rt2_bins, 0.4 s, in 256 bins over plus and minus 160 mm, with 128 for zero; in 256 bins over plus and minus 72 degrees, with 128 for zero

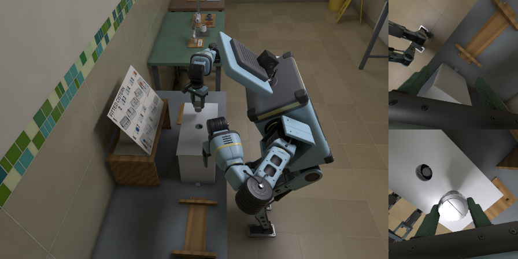R 445 -129 324, 0 0 -100, 81 -58 0, 54. L 338 263 322, 0 0 -100, 89 45 0, 91. Base. Camera 338 1028 1264, 8 -71 -70, -100 -8 -4

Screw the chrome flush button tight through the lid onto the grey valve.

0 122 188 129 128 128 154 152 128 128 128 128 128 128 44 128 128 128
